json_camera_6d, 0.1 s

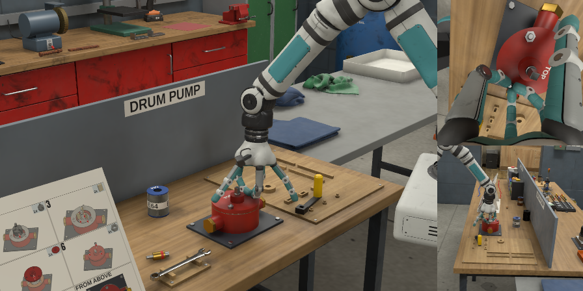R 89 131 1635, -3 97 24, -19 -24 95, 9, tips 0 -11 134, 106 -35 135, 8 9 133, -6 13 133, -100 -32 139. Base. Camera 1613, -1 -94 -35
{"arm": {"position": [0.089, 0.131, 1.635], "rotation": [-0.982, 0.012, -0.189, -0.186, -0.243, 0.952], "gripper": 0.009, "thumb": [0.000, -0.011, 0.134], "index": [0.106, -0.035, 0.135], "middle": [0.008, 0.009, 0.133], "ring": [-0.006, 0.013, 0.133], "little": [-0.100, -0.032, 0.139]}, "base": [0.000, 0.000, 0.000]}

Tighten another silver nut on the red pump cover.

{"arm": {"position": [0.088, 0.132, 1.634], "rotation": [-0.998, -0.042, -0.042, -0.030, -0.245, 0.969], "gripper": 0.000, "thumb": [0.000, 0.003, 0.121], "index": [0.105, -0.034, 0.136], "middle": [-0.002, 0.000, 0.122], "ring": [0.000, -0.004, 0.120], "little": [-0.099, -0.033, 0.139]}, "base": [0.000, 0.000, 0.000]}
